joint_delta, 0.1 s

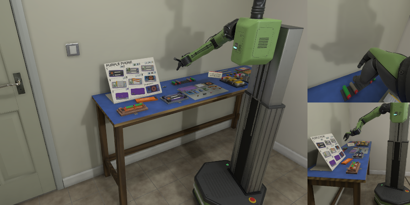R joints -31 66 109 -104 149, 275 -615 175, 19 -56 -81, -49 -77 41, 18, tips 15 24 124, 15 70 126, 7 43 74, -10 40 66. Torso joints 816. Base. Camera 823 1133 722, -17 -88 -44, -98 19 1

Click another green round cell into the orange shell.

R502500500499498501t500500500i500500500m500500499r500500500 B497500440
